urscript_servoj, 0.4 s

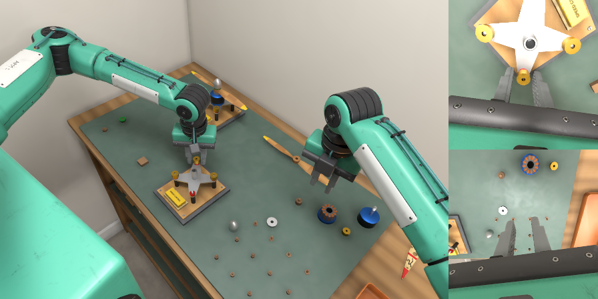R joints 83 48 -74 107 89 -102 59, 563 -238 215, -1 0 -100, -2 -100 0, 25. L joints 86 33 -97 109 83 -82 109, 525 101 87, 0 0 -100, -53 85 0, 29. Torso joints 680. Base. Camera 109 -305 769, 54 40 -74, 61 -79 1
servoj([1.4529, 0.8372, -1.2952, 1.8649, 1.5493, -1.7770, 1.0377]) # right
rq_move(198) # right
servoj([1.4945, 0.5799, -1.6999, 1.8982, 1.4538, -1.4299, 1.8940]) # left
rq_move(189) # left
set_torso([0.680])
set_base([0.000, 0.000, 0.0000])

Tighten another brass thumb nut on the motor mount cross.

servoj([1.4551, 0.8368, -1.2941, 1.8646, 1.5512, -1.7794, 1.0381]) # right
servoj([1.4756, 0.5846, -1.6715, 1.8996, 1.4468, -1.4506, 2.6841]) # left
rq_move(255) # left
set_torso([0.679])
set_base([0.000, 0.000, -0.0001])
